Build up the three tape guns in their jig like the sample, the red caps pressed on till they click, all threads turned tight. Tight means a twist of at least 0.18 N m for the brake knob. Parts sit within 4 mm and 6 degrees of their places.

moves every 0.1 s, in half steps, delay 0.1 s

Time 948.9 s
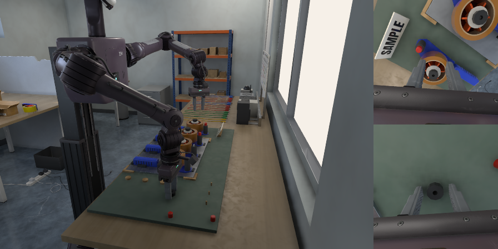C519 R484634444500600500470500405047e431521415 L516597595500600499404499474036e467503645

hold
R498498498500500500460
R498498498500500500460
R498498500500500500460
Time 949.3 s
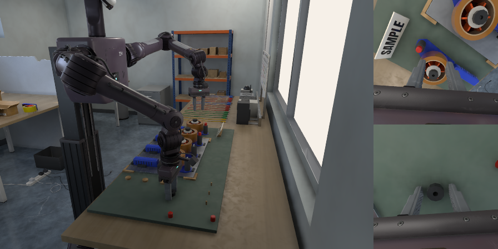C519 R484635444500600500470500405047e431522415 L516597595500600499404499474036e467503645

hold
R498500500500500498466
hold
hold
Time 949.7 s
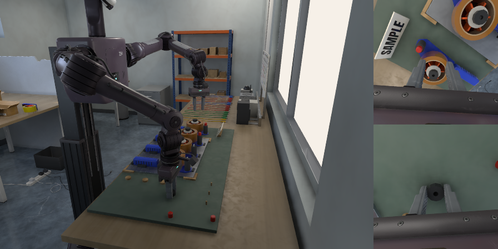C519 R485635444500600500470500405028e431522415 L516597595500600499404499474036e467503645

hold
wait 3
R496480500
R496458500
R500434500
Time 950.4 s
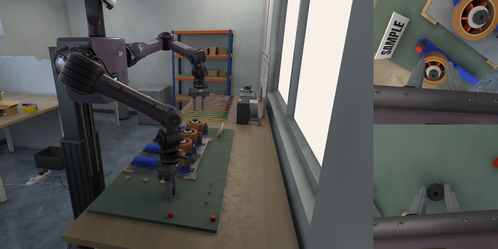C519 R484632444501600500470500405028e430521415 L516597595499600499404499474036e467503645

R498420506500498502500
R497424534500484502500
R496440564500464500500
R497460586500444500500e541474525
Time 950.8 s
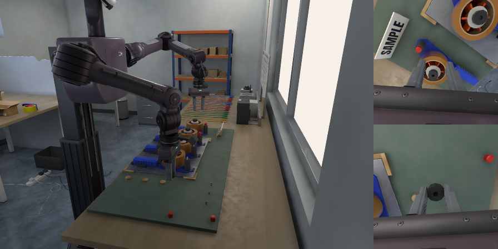C519 R484616449500600500478500402028e427515413 L516597595500600499404499474036e467503645

R497474598500432500500e553476534
R498482602500428500500e560484542
R495484600500426500500e560486548
R495482600500426500500e560482554
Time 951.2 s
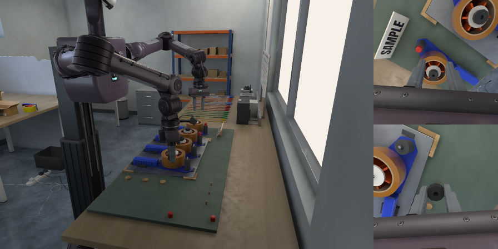C519 R484611470500600500530500405028e437510420 L516597595499600499404499474036e467502645

R495484598500426500500
R495488594500426500500
R497494586502426500500
R496510564502426500500
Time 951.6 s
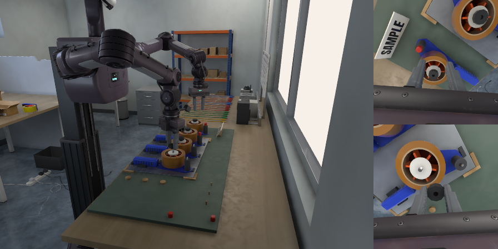C519 R484608492500600500577499436028e450506432 L516597595500600499404499474036e467503645

R497524540500428500500
R497524518500444500500
R496518504502462500500e508498514
R498508498502480500500
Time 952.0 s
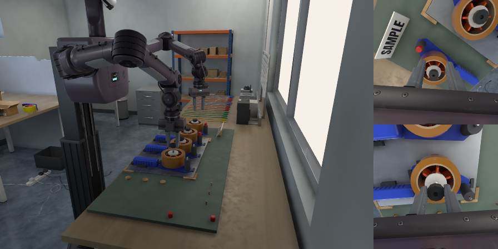C519 R483613500500600500598500479028e456507441 L516597595499600499404499474036e467503645

R498500498
hold
hold
R498500500
R498504500
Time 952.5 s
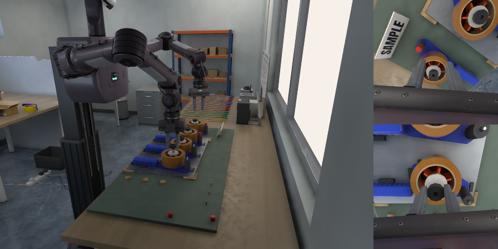C519 R483613500500600500599500485028e456506442 L516597595500600499404499474036e467502645

R498508498
R498510498
R498510498
R498508498
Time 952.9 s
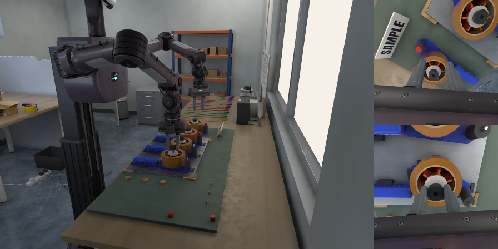C519 R484615500500600500599500484028e457507442 L516597595500600499404499474036e467502645

R498508498
R498506500
R496502500
hold
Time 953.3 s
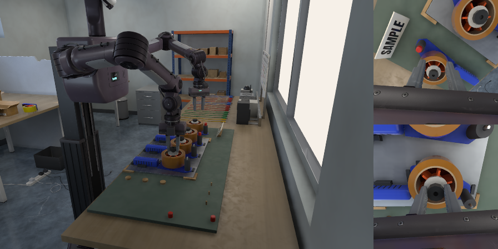C519 R484617500500600500599500484028e457508442 L516597595500600499404499474036e467502645

R496502500500500500500
R496502500500502500500
R496502500500538500500
R496502500500582500500
R496502500500604500500
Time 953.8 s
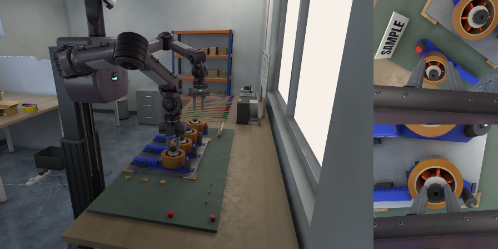C519 R484617500500600500596500473028e457509442 L516597595500600499404499474036e467502645

R496502498500610500500
R498502498500610500500
R498502498500612500500e498524494
R498502498500612500500
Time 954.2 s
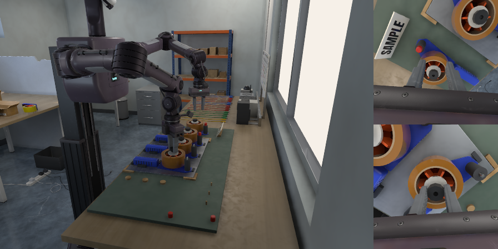C519 R484617500500600500556500417028e456515439 L516597595499600499404499474036e467502645

R498502498500610500500
R498502498500610500500
R498502498500612500500e502510502
R498502498500612500500e502498502
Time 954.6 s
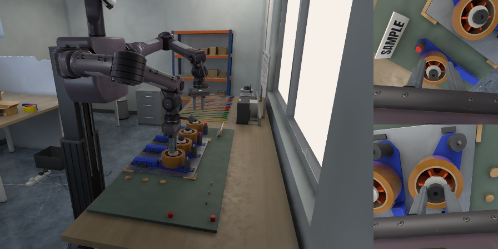C519 R484617500500600500466500406028e455521438 L516597595500600499404499474036e467502645

R496502498500610500500
R496502498500612500500e502500502
R496502498500612500500
R496502498500610500500e502496502
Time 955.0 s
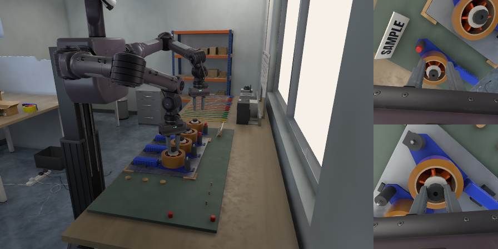C519 R484617500500600500407500463028e455521438 L516597595500600499404499474036e467503645

R496502498500610500500e502496502
R496502498500610500500
R496502498500610500500e502502502
R496502498500610500500
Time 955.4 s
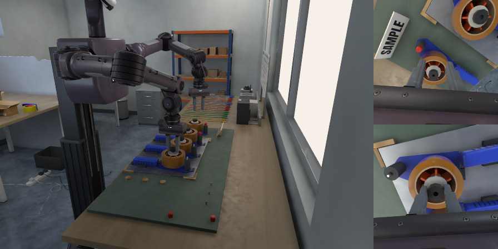C519 R484617500500600500410500544028e455521438 L516597595499600499404499474036e467503645

R496502498500608500500e502498502
R496502498500610500500e502496502
R496502498500606500510
R496502498500572500508
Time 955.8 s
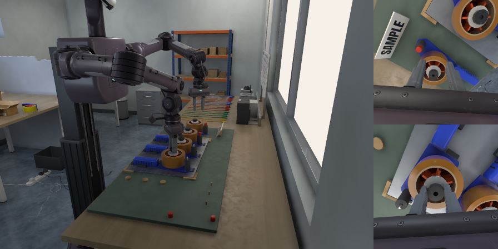C519 R484617500500600500473500596028e455520438 L516597595500600499404499474036e467503645

R496502498500528500500
hold
R498498500500500498500
hold
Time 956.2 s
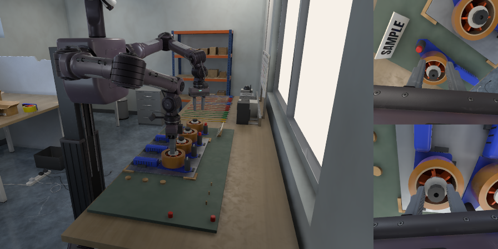C519 R483617500500600500505500600038e455523437 L516597595500600499404499474036e467503645

hold
hold
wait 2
R498498498500454500500e504488506
R498498498500408500500
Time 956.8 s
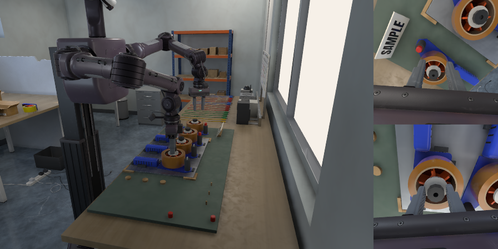C519 R483617500500600500505500600036e455523437 L516597595500600499404499474036e467503645

R498498500500392500500e506472508
R498500500500390500500
R498500498500390500500
R498500498500392500500e506476514
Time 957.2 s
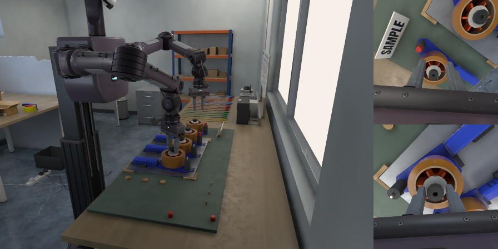C519 R484617500500600500427500568036e456517439 L516597595499600499404499474036e467502645

R498498498500392500500
R496498498500390500500
R496498500500390500500e504474512
R498498498500390500500
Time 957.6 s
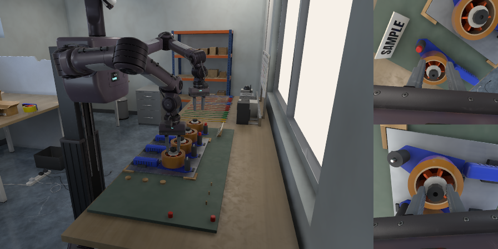C519 R484617500500600500400500502036e457512441 L516597595499600499404499474036e467502645

R498498498500392500500e505470518
R498500500500392500500
R498500500500390498500
R498498498500390500500e505470522
